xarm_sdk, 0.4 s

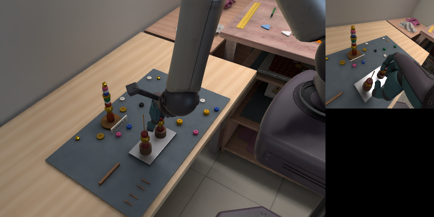R 449 127 914, 28 19 -94, 56 -83 0, 18, tips 17 24 107, 17 70 108, 6 44 74, -10 40 66, -21 39 59. Base. Camera 60 566 1512, 45 -58 -68, -79 -61 -1
arm.set_servo_cartesian([448.6, 126.8, 914.4, -180.0, -19.6, 33.7])
arm.set_gripper_position(156)
arm.move_thumb(17.1, 24.0, 106.7)
arm.move_index(16.9, 69.6, 107.9)
arm.move_middle(6.2, 43.7, 74.1)
arm.move_ring(-9.6, 40.4, 65.7)
arm.move_little(-21.1, 39.1, 59.1)
base.move(0.0, 0.0, 0.0)

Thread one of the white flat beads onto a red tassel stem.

arm.set_servo_cartesian([501.8, 54.8, 949.2, -179.9, -19.5, 33.7])
arm.set_gripper_position(159)
arm.move_index(16.8, 69.3, 107.9)
arm.move_middle(6.2, 43.8, 74.2)
arm.move_ring(-9.7, 40.4, 65.6)
arm.move_little(-20.8, 39.7, 59.5)
base.move(0.0, 0.2, 0.0)
